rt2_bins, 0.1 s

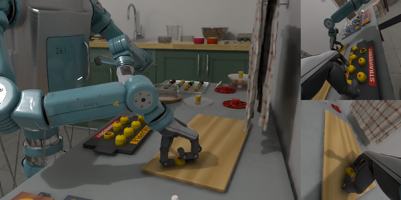R 582 -176 7, 0 0 -100, 76 65 0, 14, tips 17 25 107, 17 65 108, 7 43 74. L 341 27 73, 0 0 -100, -64 77 0, 31, tips 16 -15 108, 16 -79 108, 7 -43 74. Base. Camera 724 -769 346, -33 90 -27, 94 35 -1

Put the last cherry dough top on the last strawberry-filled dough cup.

0 128 128 128 128 128 128 214 128 127 128 128 128 128 128 128 127 134 131 140 128 128 135 171 128 128 128 128 128 128 128 128 128 128 128 128
